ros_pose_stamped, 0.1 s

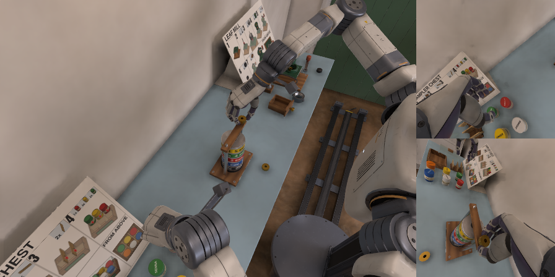R 498 -11 1063, 0 0 -100, 62 78 0, 24, tips 15 28 124, 21 66 125, 4 67 125, -13 65 122, -28 66 109. L 490 403 1067, 0 0 -100, -100 5 0, 41, tips 15 -19 124, 21 -74 125, 4 -75 125, -13 -75 122, -28 -77 110. Base. Camera 311 505 1657, 33 -52 -79, -87 -50 -3
right_pose: {position: {x: 0.4978, y: -0.0112, z: 1.0628}, orientation: {x: -0.329, y: -0.944, z: -0.001, w: 0.001}}
right_gripper: {position: 0.0237}
right_thumb: {thumb_x: 0.0149, thumb_y: 0.0278, thumb_z: 0.1241}
right_index: {index_x: 0.0208, index_y: 0.0658, index_z: 0.1254}
right_middle: {middle_x: 0.0039, middle_y: 0.0673, middle_z: 0.1248}
right_ring: {ring_x: -0.0127, ring_y: 0.0647, ring_z: 0.1217}
right_little: {little_x: -0.0276, little_y: 0.0662, little_z: 0.1093}
left_pose: {position: {x: 0.4901, y: 0.4034, z: 1.0667}, orientation: {x: 0.690, y: -0.723, z: -0.002, w: 0.001}}
left_gripper: {position: 0.0406}
left_thumb: {thumb_x: 0.0149, thumb_y: -0.0189, thumb_z: 0.1242}
left_index: {index_x: 0.0211, index_y: -0.0744, index_z: 0.1252}
left_middle: {middle_x: 0.0038, middle_y: -0.0746, middle_z: 0.1254}
left_ring: {ring_x: -0.0130, ring_y: -0.0752, ring_z: 0.1217}
left_little: {little_x: -0.0279, little_y: -0.0766, little_z: 0.1096}
base: {forward: 0.0000, left: 0.0000, turn_left: 0.000}

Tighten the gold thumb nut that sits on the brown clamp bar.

right_pose: {position: {x: 0.4982, y: -0.0098, z: 1.0634}, orientation: {x: -0.491, y: -0.871, z: 0.000, w: 0.001}}
right_gripper: {position: 0.0054}
right_thumb: {thumb_x: 0.0170, thumb_y: 0.0474, thumb_z: 0.1175}
right_index: {index_x: 0.0208, index_y: 0.0553, index_z: 0.1218}
right_middle: {middle_x: 0.0039, middle_y: 0.0586, middle_z: 0.1229}
right_ring: {ring_x: -0.0127, ring_y: 0.0611, ring_z: 0.1217}
right_little: {little_x: -0.0276, little_y: 0.0631, little_z: 0.1093}
left_pose: {position: {x: 0.4897, y: 0.4037, z: 1.0669}, orientation: {x: 0.690, y: -0.723, z: -0.001, w: 0.000}}
left_gripper: {position: 0.0405}
left_thumb: {thumb_x: 0.0149, thumb_y: -0.0186, thumb_z: 0.1241}
left_index: {index_x: 0.0212, index_y: -0.0743, index_z: 0.1252}
left_middle: {middle_x: 0.0039, middle_y: -0.0750, middle_z: 0.1253}
left_ring: {ring_x: -0.0129, ring_y: -0.0753, ring_z: 0.1216}
left_little: {little_x: -0.0282, little_y: -0.0768, little_z: 0.1095}
base: {forward: 0.0000, left: -0.0001, turn_left: 0.000}
